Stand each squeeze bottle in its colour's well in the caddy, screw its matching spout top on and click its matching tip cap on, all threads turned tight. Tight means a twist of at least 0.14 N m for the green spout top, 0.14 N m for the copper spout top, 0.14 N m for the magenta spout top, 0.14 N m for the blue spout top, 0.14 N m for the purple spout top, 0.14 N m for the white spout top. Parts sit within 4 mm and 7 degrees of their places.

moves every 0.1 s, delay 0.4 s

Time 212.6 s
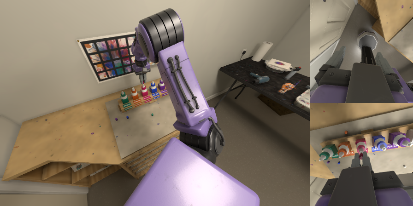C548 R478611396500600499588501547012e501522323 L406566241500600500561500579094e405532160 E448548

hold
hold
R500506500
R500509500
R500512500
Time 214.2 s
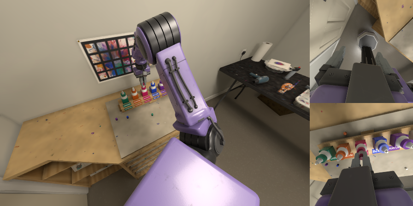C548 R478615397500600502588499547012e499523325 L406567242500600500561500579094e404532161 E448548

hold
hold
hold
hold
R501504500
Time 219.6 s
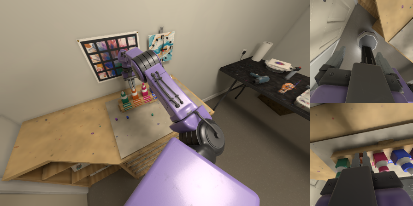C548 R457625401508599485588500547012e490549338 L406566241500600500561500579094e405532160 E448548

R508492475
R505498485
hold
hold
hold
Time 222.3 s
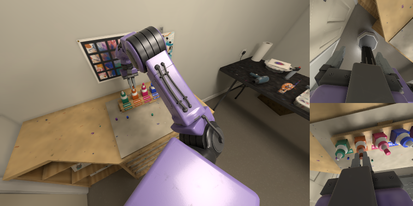C548 R461614388508599486588499547012e492530326 L406566242500600500561500579094e404532161 E448548

R500503500
R500497500
R500492500
R500491500
hold
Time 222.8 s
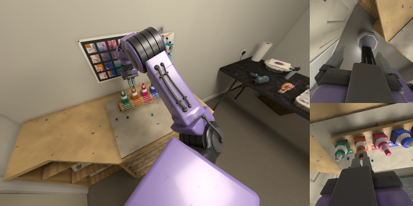C548 R461615388508599486588499547012e491530326 L406566242500600500561500579094e404532161 E448548

R501495499
hold
hold
hold
R500504500
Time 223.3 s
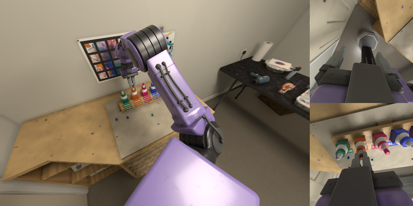C548 R461613387509598485588500547012e493529325 L406566241500600500561500579094e405532160 E448548

R500508499
R500508499
R500505500500500500516
hold
hold
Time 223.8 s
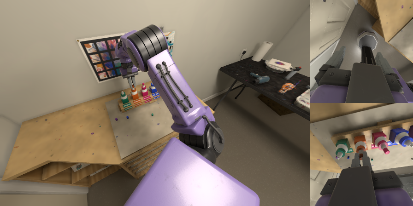C548 R462613387508598485588500547012e493529325 L406566241500600500561500579094e405532160 E448548

hold
hold
hold
R500485498501500501500
R499472494502500501500
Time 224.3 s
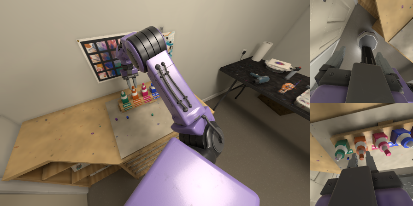C548 R461615387508598485588500547028e492530325 L406566241500600500561500579094e405532160 E448548

R495470479503500502500
R492483463504500502500
R489505450504500502500e494478455
R488523446505500502500
R488538446505500502500
R489545449505500503500
R490550452505500503500e492498477
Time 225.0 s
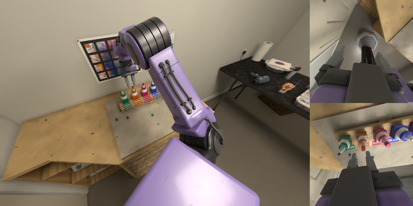C548 R460607381506599488588500547028e494524319 L406566241500600500561500579094e404532160 E448548

R491550455505500503500e496499488
R492547461505500503500e497501497
R493541469
R495528481502500502500
hold
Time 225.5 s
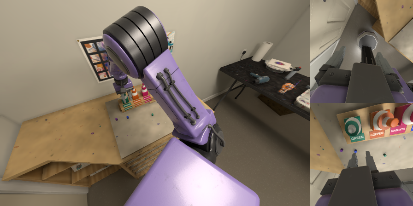C548 R455621360503600495588500547028e489519303 L406566241500600500561500579094e405532160 E448548

R499504497
hold
hold
hold
R500511501
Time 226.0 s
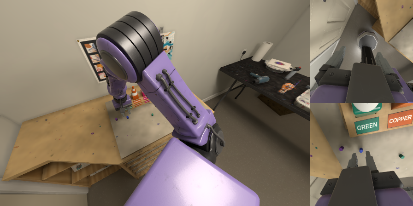C548 R453636349500600500588500547028e487520302 L406567241500600500561500579094e405532160 E448548

R500521501
R500528501
R500525501
R500518501
R500510500
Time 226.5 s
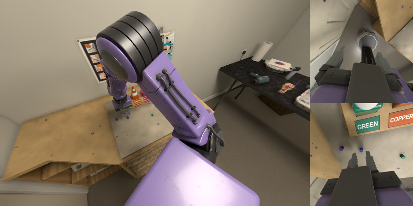C548 R453636348500600500588500547028e487521302 L406566241500600500561500579094e405532160 E448548

hold
hold
R500501500
R500501500500500500472
hold
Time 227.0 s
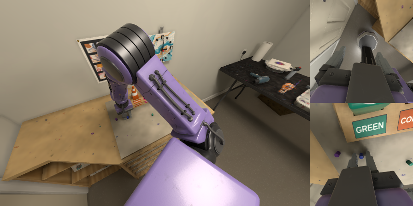C548 R453646349500600500588500547028e484525306 L406566241500600500561500579094e405532160 E448548

hold
hold
hold
hold
R504487503
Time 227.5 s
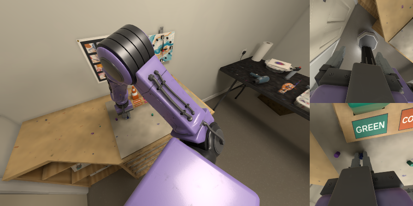C548 R453646349500600500588500547013e484525306 L406566241500600500561500579094e405532160 E448548

R509475508
R521464518
R533461527
R541461535
R545462540
R545464543
R545466544
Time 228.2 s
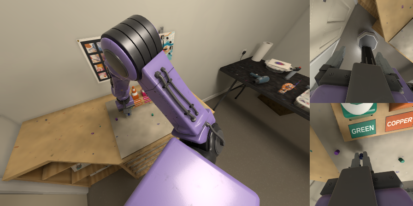C548 R456638352500600500588500547013e487522305 L406567241500600500561500579094e405532160 E448548

R544467545e524493512
R543468547e523496514
R542469549
R540471551
R537474555
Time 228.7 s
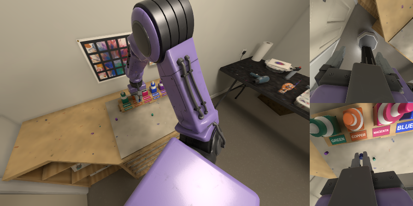C548 R474623368499600500588501547013e501515310 L406566241500600500561500579094e405532160 E448548

R532478557
R521486552
R510494544
R503499530
R499501519
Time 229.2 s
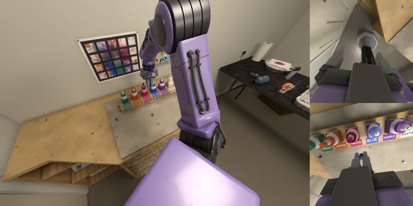C548 R490611389500600499588501547013e510514318 L406566241500600500561500579094e405532160 E448548

hold
R499500503
hold
hold
hold
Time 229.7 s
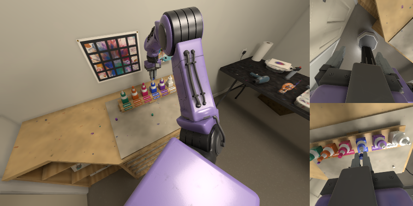C548 R494609404500600500588500547013e513521328 L406566241500600500561500579094e405532160 E448548

R500504500
R501508500
R501511500
R501511500
R500510500
R500509500
hold
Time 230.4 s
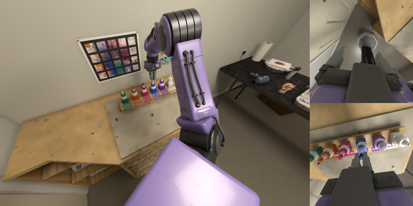C548 R494610405500600500588500547013e513521330 L406566241500600500561500579094e405532160 E448548

R500503500
hold
hold
R500505500
R500509500
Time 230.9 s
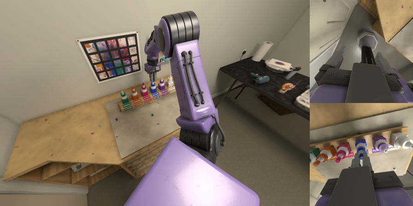C548 R494614405500600500588500547013e512523331 L406566241500600500561500579094e405532160 E448548

R500511500
R500513500
R500514500
R500516500
hold
R500514500
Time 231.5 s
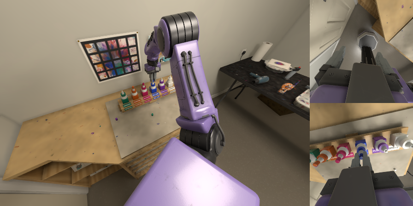C548 R494614406500600501588500547013e512523332 L406566242500600500561500579094e404532161 E448548

R500511500
R500506500
R500500500
R500495500
R500494500
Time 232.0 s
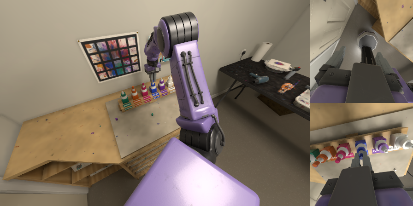C548 R494614406500600502588499547013e512523332 L406567242500600500561500579094e404532161 E448548

R500493500
hold
hold
hold
hold
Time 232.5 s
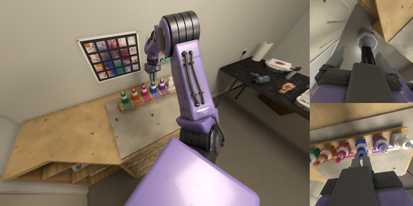C548 R494613404500600500588500547013e512522330 L406566241500600500561500579094e405532160 E448548

R500503500
R500506499
R500506499
R500504500500500500516
R500501500
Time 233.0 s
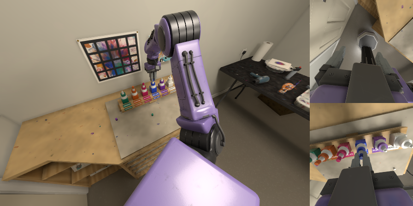C548 R494612405500600500588500547013e513522330 L406566241500600500561500579094e405532160 E448548

hold
hold
hold
hold
R500485500
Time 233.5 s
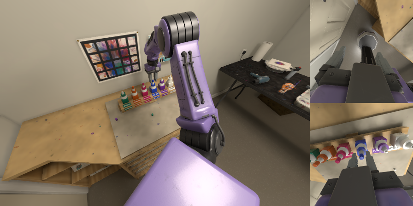C548 R494614405500600500588500547029e512523331 L406566241500600500561500579094e405532160 E448548

R500474497
R500476483
R500491466
R500509451
R500520444
R500528442e493483467
R500531441500500500500e493487470
R500534442
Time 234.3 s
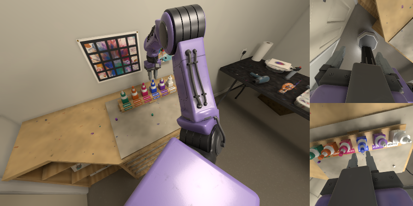C548 R494608400500600500588500547029e513518326 L406566241500600500561500579094e405532160 E448548

R499535443
R499537444
R499537447
R500536454
R500532464
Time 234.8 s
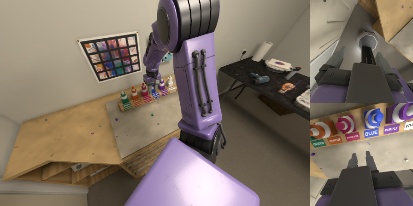C548 R494618377500600501588500547029e512512313 L406566241500600500561500579094e405532160 E448548

R500522477
hold
hold
hold
hold
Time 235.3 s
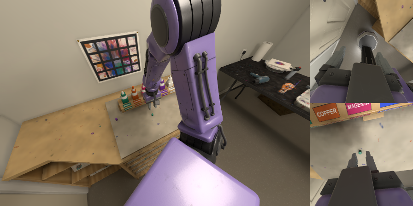C548 R494633357500600501588500547029e509511309 L406566241500600500561500579094e405532160 E448548

R500510500
R500521500
R500527500
R500526500
R500518500
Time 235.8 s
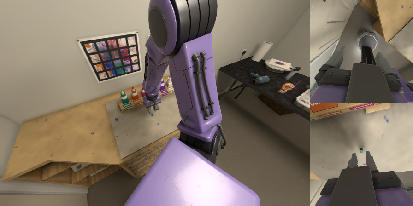C548 R494636354500600500588500547029e508511309 L406566241500600500561500579094e405532160 E448548

R500511499
hold
hold
hold
R501500501500500500472
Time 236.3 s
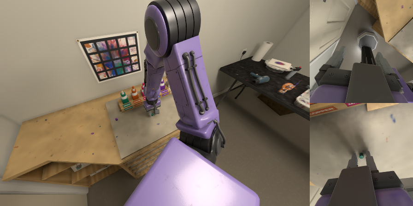C548 R494645354500600500588500547029e506515316 L406566241500600500561500579094e405532160 E448548

hold
hold
R500500500
hold
hold
